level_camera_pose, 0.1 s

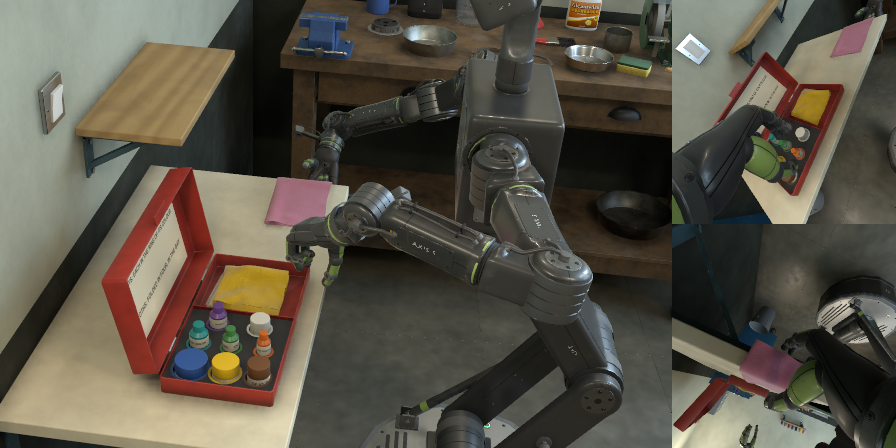R -23 1144 1993, -34 -19 -92, 0 98 -20, 79, tips 15 0 125, 24 94 126, 6 94 125, -10 40 66, -21 39 59. L 8 910 1295, -7 100 6, 71 9 -70, 40, tips 15 -19 124, 23 -74 125, 6 -75 125, -10 -40 66, -21 -39 60. Base. Camera 1965, 3 53 85, 100 -5 0
R494786748466481408500598480079t500500500i500500500m500500500r500500500l500500500 L502728574493600506571509430040t500500500i500500500m500500500r500500500l500500500 B500500500

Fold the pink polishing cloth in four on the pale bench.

R494785747466477409501597475079t500499500i500499500m500500501 Li500501500m500500501
